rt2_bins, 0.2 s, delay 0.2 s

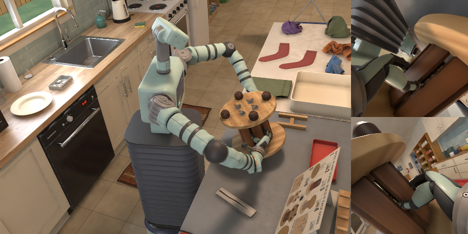R 469 -62 182, -34 93 -13, 88 37 29, 39, tips 11 13 104, 16 65 105, 2 65 105. L 419 76 164, 35 -93 11, 88 37 30, 39, tips 16 -15 104, 18 -66 105, 4 -67 105. Base. Camera 414 -1307 1234, -21 77 -60, 98 19 -11

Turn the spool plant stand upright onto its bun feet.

0 126 128 138 128 96 127 178 128 128 128 128 128 128 128 128 128 130 128 133 127 96 129 178 128 128 128 128 128 128 128 128 128 128 128 128
